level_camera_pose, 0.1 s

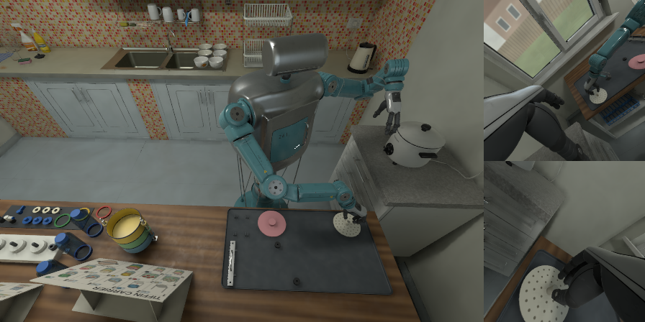R 498 923 476, 0 100 0, 96 0 -29, 21, tips 15 29 124, 21 65 125, 4 65 125. L 603 589 749, 0 100 0, -6 0 100, 96, tips 15 12 123, 21 -106 124, 4 -106 125. Base. Camera 991, 0 74 67, 100 0 0
R624731369500600500596500471021t500500500i500500500m500500500 L651647437500600500494500600096t500500500i500500500m500500500 B500500500

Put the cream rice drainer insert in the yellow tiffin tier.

R624733369500600500595500470028t500497500i500504500m500504501
